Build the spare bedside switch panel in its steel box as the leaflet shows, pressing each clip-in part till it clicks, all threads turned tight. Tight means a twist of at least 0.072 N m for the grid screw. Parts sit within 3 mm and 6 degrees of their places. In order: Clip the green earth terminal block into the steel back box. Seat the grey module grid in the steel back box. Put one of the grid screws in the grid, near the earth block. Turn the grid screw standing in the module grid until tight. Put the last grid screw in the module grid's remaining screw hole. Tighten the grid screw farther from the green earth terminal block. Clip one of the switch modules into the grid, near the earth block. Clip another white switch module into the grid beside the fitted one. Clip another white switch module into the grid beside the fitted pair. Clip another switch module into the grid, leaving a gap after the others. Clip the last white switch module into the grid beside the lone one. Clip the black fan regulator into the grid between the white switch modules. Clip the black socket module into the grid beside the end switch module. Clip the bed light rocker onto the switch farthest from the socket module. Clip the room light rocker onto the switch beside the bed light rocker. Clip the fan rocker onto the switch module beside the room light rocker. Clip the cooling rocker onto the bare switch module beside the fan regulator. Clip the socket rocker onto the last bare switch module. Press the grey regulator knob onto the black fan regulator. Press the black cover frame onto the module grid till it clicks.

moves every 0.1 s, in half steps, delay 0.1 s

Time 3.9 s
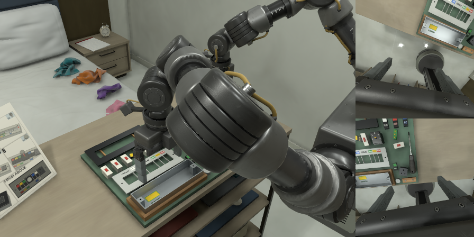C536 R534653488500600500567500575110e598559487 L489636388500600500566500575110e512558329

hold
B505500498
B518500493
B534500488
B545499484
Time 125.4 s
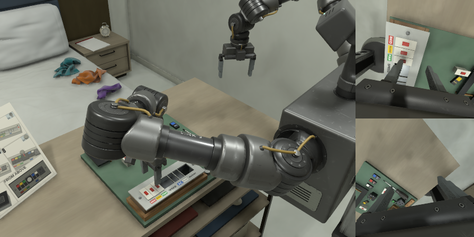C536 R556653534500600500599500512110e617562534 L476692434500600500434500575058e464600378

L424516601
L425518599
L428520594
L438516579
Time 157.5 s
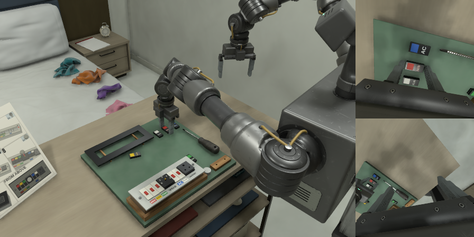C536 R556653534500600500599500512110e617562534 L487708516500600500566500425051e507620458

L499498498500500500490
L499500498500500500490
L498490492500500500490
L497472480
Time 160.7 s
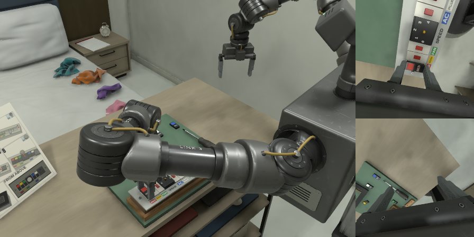C536 R556653534500600500599500512110e617562534 L474695418500600500566500425043e464603363

hold
L500506500
L500500500
L500498500
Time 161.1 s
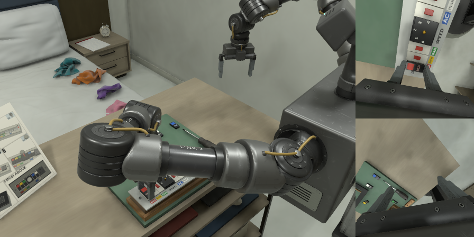C536 R556653534500600500599500512110e617562534 L474695418500600500566500425043e464603363

hold
hold
L500498500500500500510
L500498500500500500509
hold
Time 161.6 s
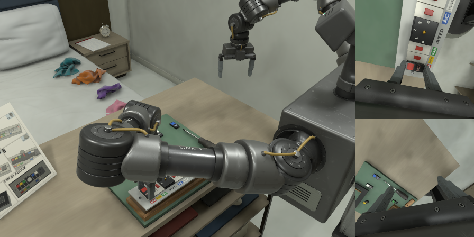C536 R556653534500600500599500512110e617562534 L474695418500600500566500425043e464603363

hold
L500492500
L500476500
L498472515500492500500
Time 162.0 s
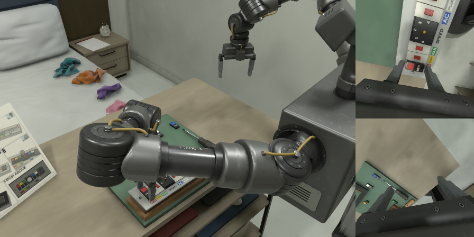C536 R556653534500600500599500512110e617562534 L474694418500600500566500425052e464603363

L491482536500478500500
L483496567500460500500e497486567
L475506594500444500500e498490594
L470512612500434500500
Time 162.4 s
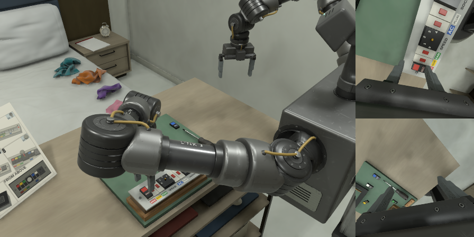C536 R556653533500600500599500512110e617562534 L473691423500600500573500432052e464600369

L469516616500430500500
L467518618500428500500
L468520620500428500500
L469522616501430502500
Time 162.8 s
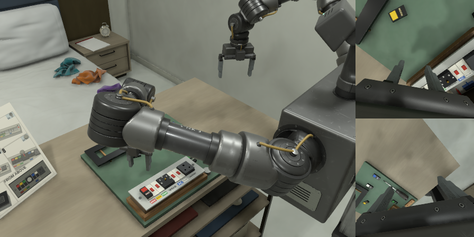C536 R556653534500600500599500512110e617562534 L467693445500600500596500472052e465602391

L472524611501434502500
L475524592502444501500e529528592
L483524567502460501500
L489518536501476502500
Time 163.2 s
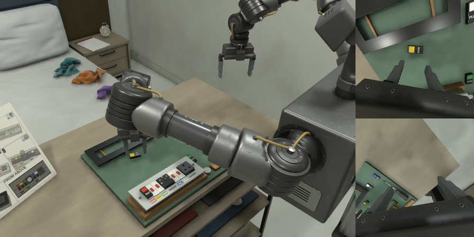C536 R556653534500600500599500512110e617562534 L460698468501600499598500519052e470608413

L496510516
hold
hold
hold
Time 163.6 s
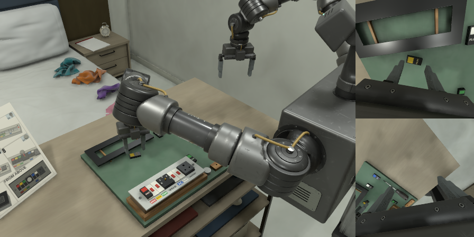C536 R556653534500600500599500512110e617562534 L459701475500600500594500534052e472611419

L497514503
L493530506
L495538503
L498530501
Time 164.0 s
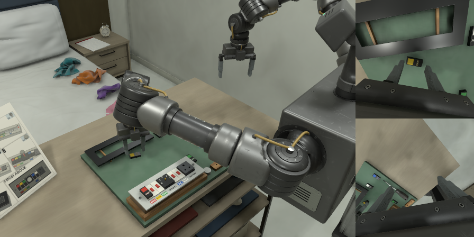C536 R556653534500600500599500512110e617562534 L458703475500600500594500533052e472613420

L499518498500498500500
hold
hold
hold
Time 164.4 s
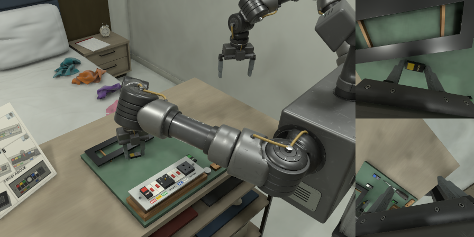C536 R556653534500600500599500512110e617562534 L458708475500600500594500534052e472616420

L500500500500500500460
L500500500500500500460
L500500500500500500460
L502500499500500500460
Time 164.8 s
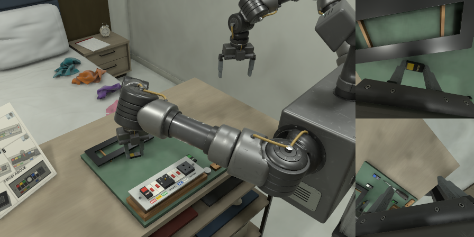C536 R556653534500600500599500512110e617562534 L458708475500600500594500534044e472616420

L501496498500502500490
L507484486500510500490
L512470468502520499490
L524456436502540499500
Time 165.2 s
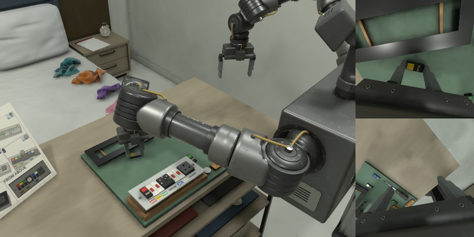C536 R556653534500600500599500512110e617562534 L458706474500600500595500530043e472615419

L533448408500556500500e473442406
L541444390498570501500
L547448380498576499500
L547452376498578499500
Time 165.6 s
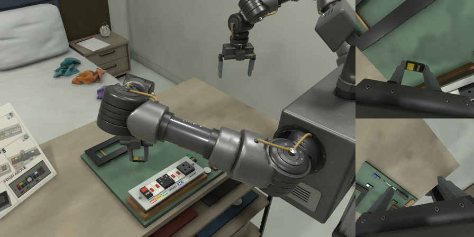C536 R556653534500600500599500512110e617562534 L465696456499600501599501490043e466604402

L547458376498580499500
L546470378498578499500
L542486387498570499500e502490400
L532508419499552498500e502502429
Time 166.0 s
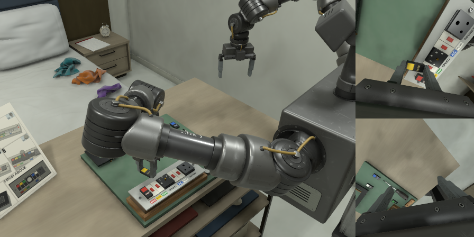C536 R556653534500600500599500512110e617562534 L475688431499600501580501440043e464598377

L520524451498532499500
L509522479498514499500
hold
hold
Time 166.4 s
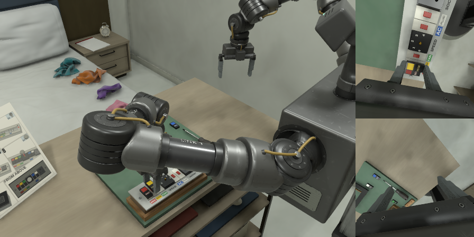C536 R556653534500600500599500512110e617562534 L478692422500600500566500425043e464599368

hold
L500508500
L498516501
L498520501
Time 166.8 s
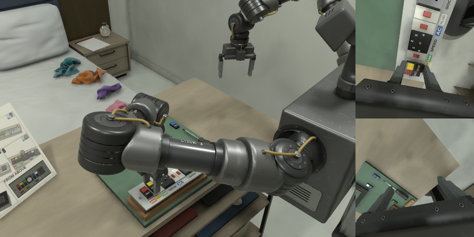C536 R556653534500600500599500512110e617562534 L478693422500600500566500425043e464600368

L500518500
L502516499
L502516499
L500516500
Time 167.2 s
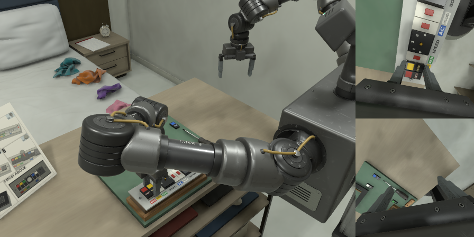C536 R556653534500600500599500512110e617562534 L478695422500600500566500425043e464602368

hold
L500508500
L500502500
L500500500
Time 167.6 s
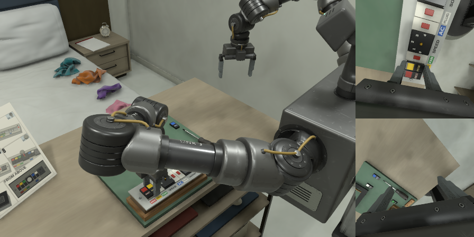C536 R556653534500600500599500512110e617562534 L478695422500600500566500425043e464602368

hold
hold
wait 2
L500500500500500500510
L500500500500500500509
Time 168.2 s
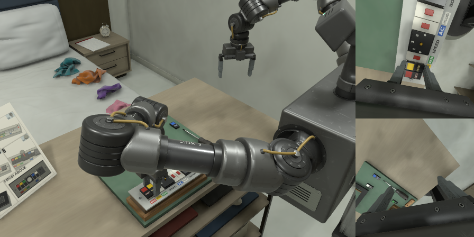C536 R556653534500600500599500512110e617562534 L478695422500600500566500425043e464602368

hold
hold
L502490499
L502474501
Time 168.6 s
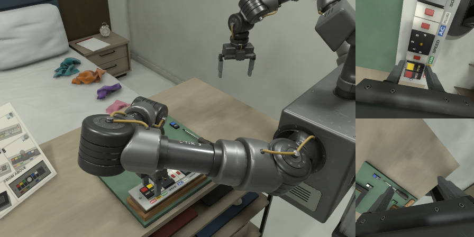C536 R556653534500600500599500512110e617562534 L478695422500600500566500425052e464602368

L512466515
L527470538
L545476567e506470577
L561480589e512466607
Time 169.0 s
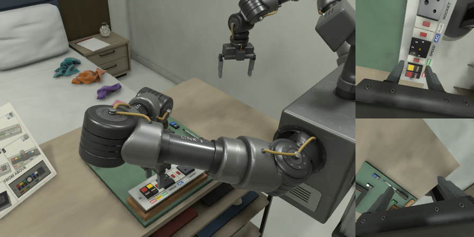C536 R556653533500600500599500512110e617562534 L482689427500600500567500425052e464598371

L571484603e521470627
L576492608e527482632
L576502608e536494633
L576512608e541504630
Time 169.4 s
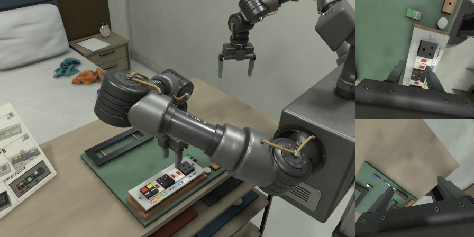C536 R556653534500600500599500512110e617562534 L496687448500600499566500425052e468593395

L572528601502502499500e542518619
L564548591
L547558566
L527558538
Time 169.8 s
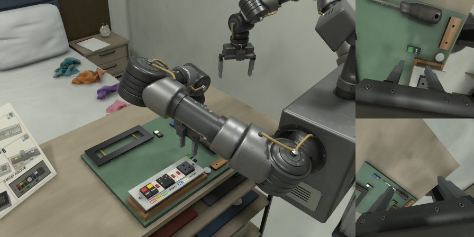C536 R556653534500600500599500512110e617562534 L510693467500600499566500425052e477596420

L509544512
hold
L498504499
hold
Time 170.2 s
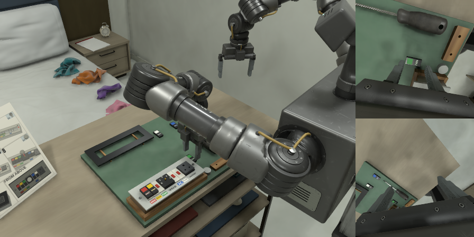C536 R556653534500600500599500512110e617562534 L512701470500600500566500425052e479603428

hold
L499516502
L497530505
L497536503
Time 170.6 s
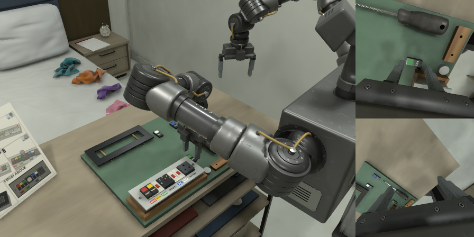C536 R556653534500600500599500512110e617562534 L512703471500600500566500425052e479604428

L498530501
L500520500
hold
hold
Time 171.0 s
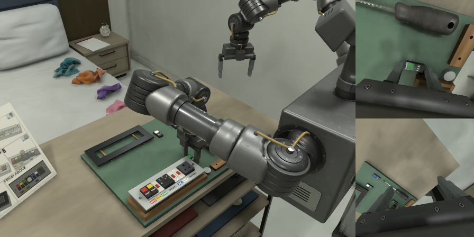C536 R556653534500600500599500512110e617562534 L511708471500600500566500425052e478609429

hold
L500498500500500500460
L500498500500500500460
L500500500500500500460
L500500500500500500460
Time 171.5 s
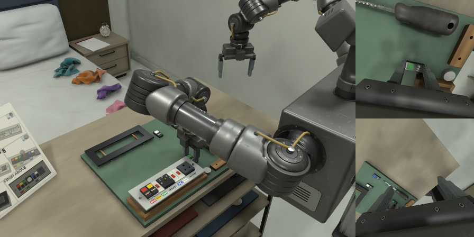C536 R556653534500600500599500512110e617562534 L511708471500600500566500425043e478609429

L500500500500500500490
L500500500500500500490
L500488500500500500490
L500466500e502468493
L496438493e499448480
L488420478e494436462
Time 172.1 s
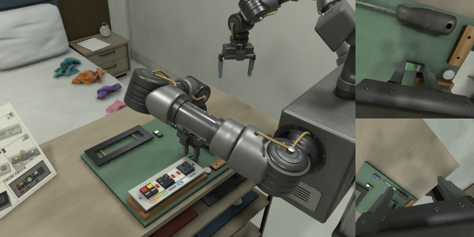C536 R556653534500600500599500512110e617562534 L511705471500600500566500425043e478606428

L474416455
L457428431
L443448412
L436470401
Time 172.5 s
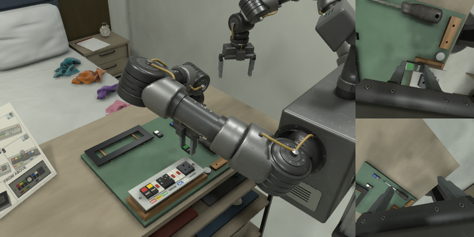C536 R556653534500600500599500512110e617562534 L508691465500600500566501425043e475594417

L433486396e464492379
L435500395e470502382
L436510401e473516383
L440520406e479526390
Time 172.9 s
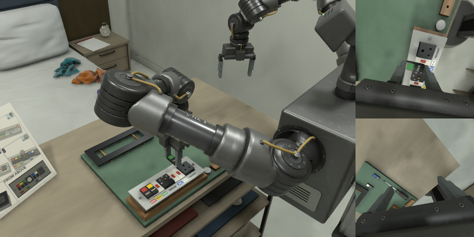C536 R556653534500600500599500512110e617562534 L495685446500600501566500425043e468592392

L451526424e485528413
L468530449e492524446
L483524474
L494514491
